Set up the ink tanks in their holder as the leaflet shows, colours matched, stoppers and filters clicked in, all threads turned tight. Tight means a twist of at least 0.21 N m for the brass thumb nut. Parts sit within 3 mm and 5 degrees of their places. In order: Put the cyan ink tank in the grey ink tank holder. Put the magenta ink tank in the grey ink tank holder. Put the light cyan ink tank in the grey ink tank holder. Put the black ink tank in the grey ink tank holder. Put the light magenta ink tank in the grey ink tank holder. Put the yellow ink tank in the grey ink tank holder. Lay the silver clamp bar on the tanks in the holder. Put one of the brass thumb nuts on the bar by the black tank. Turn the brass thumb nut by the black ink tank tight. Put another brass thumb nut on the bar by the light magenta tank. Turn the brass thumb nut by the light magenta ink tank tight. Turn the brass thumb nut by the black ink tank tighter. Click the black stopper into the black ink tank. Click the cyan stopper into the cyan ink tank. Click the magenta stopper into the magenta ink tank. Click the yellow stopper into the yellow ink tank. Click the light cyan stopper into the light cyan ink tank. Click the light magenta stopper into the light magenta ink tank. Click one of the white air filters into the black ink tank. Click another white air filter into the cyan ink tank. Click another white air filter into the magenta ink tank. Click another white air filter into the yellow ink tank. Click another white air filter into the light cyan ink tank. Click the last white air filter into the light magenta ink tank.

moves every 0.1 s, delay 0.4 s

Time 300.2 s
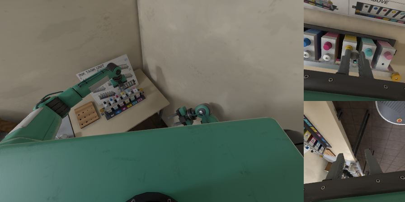C561 R534667299433574496550541424044e608645218 L446678372501600500582499558017e393612297 E494561

L510514500
hold
L500501499
hold
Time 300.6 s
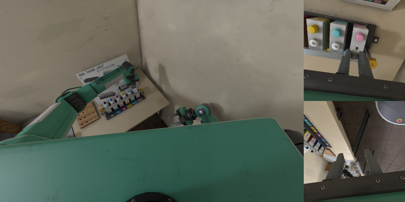C561 R533667299433574496550541424044e607645218 L464681375501600500582499558017e407614303 E494561

hold
hold
hold
L498499499
hold
